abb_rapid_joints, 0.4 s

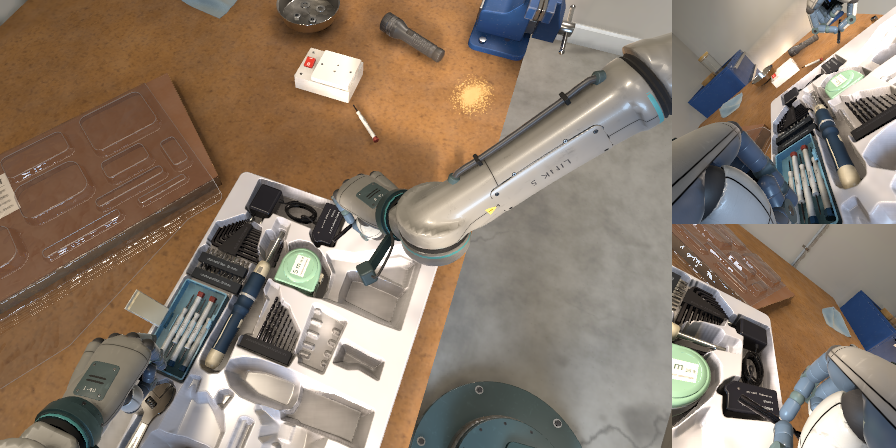R joints 133 19 37 107 57 63 -90, 591 -107 116, 8 -6 -99, 94 -32 10, 0, tips 17 38 104, 20 52 102, 7 33 70, -7 29 64, -17 31 57. L joints 107 17 6 35 62 -83 -73, 702 222 121, 7 -16 -99, -35 92 -17, 0, tips 22 -45 80, 18 -50 119, 6 -36 86, -9 -32 78, -20 -32 71. Torso joints 765. Camera 440 162 738, 25 -36 -90, -84 -54 -2
T_ROB_R: MoveAbsJ [133.0,18.7,36.7,106.5,57.2,62.6,-90.1], vmax, fine, tool0;
T_ROB_R: g_MoveTo 0.0;
T_ROB_R: Set_thumb [17.2,38.3,104.4];
T_ROB_R: Set_index [19.8,52.5,102.4];
T_ROB_R: Set_middle [7.0,32.8,70.1];
T_ROB_R: Set_ring [-7.4,28.8,63.9];
T_ROB_R: Set_little [-16.9,31.0,56.7];
T_ROB_L: MoveAbsJ [106.9,16.7,6.4,35.1,62.1,-82.8,-73.4], vmax, fine, tool0;
T_ROB_L: g_MoveTo 0.0;
T_ROB_L: Set_thumb [21.6,-45.1,79.8];
T_ROB_L: Set_index [17.7,-49.7,119.1];
T_ROB_L: Set_middle [6.2,-36.4,86.4];
T_ROB_L: Set_ring [-9.1,-31.6,78.1];
T_ROB_L: Set_little [-19.7,-31.8,71.2];
Set_torso [765.2];

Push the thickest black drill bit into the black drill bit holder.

T_ROB_R: MoveAbsJ [127.9,14.4,40.8,98.8,57.9,52.7,-99.9], vmax, fine, tool0;
T_ROB_R: g_MoveTo 0.4;
T_ROB_R: Set_thumb [17.8,44.2,100.4];
T_ROB_R: Set_index [20.5,49.4,99.9];
T_ROB_R: Set_middle [7.0,32.9,70.1];
T_ROB_R: Set_ring [-7.7,29.1,62.4];
T_ROB_R: Set_little [-16.3,31.0,57.6];
T_ROB_L: MoveAbsJ [106.8,16.7,6.4,35.1,62.1,-82.8,-73.4], vmax, fine, tool0;
T_ROB_L: Set_thumb [21.1,-45.2,79.5];
T_ROB_L: Set_index [17.7,-50.0,119.6];
T_ROB_L: Set_middle [6.1,-36.4,87.3];
T_ROB_L: Set_ring [-9.1,-31.6,77.9];
T_ROB_L: Set_little [-19.6,-31.8,71.5];
